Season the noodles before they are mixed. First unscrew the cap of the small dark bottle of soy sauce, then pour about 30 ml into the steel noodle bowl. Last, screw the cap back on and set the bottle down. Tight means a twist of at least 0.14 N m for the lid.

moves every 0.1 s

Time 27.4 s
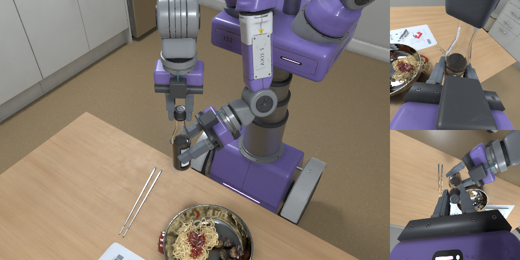C545 R499629390499600500600501509027e500551462 L496657388417542464460500592046e542563437

R501499499500442499500
R502499500499442499500
R502499500500442499500
R502499500500442499500
R501500500500442498500
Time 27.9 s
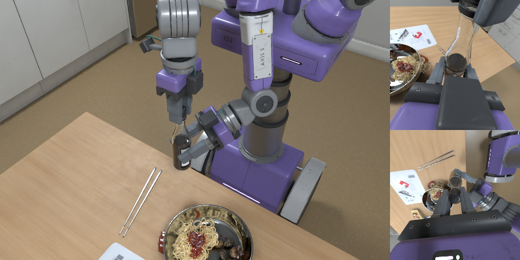C545 R499629390499600500539500592027e496554463 L496657389417542464460500592046e543563437

R501499500500442499500
R501499500500442499500e491509501
R502499500501443499500
R501497500501451499500
R501494500500463500500
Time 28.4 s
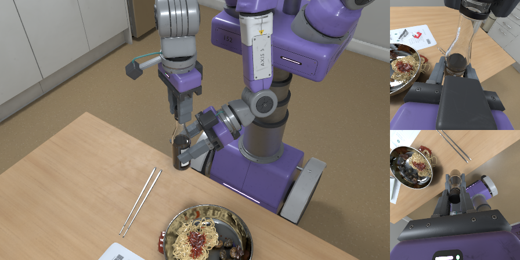C545 R499628390500600500441500581027e493558463 L496657389417542464460500592046e542563437

R500495501500479500500
hold
hold
hold
R501493500
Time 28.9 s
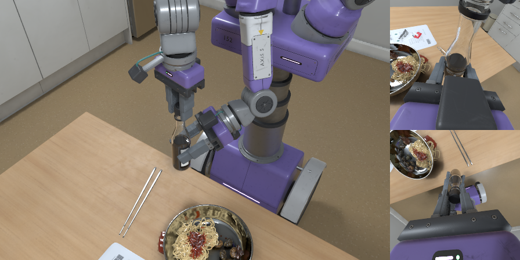C545 R499627390500600500427500568027e492558464 L496657389417542464460500592046e542563437

R501487500
R500486500
R499490500 L499499498
R500494500 L495499491500503500500
L490499482501506500500
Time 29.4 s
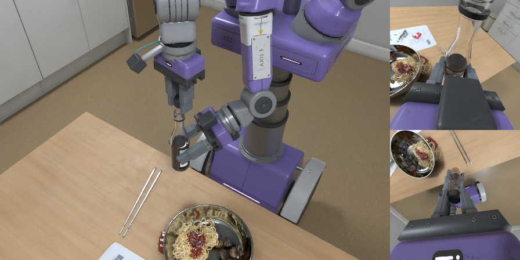C545 R499621390500600500427500569027e493555464 L494657386416542467463500593046e544564434

L486498472503508501500
L484498466505509502500e513514474
L489499469510505502500e513514476
L496502477515499503500
L501503483518495504500
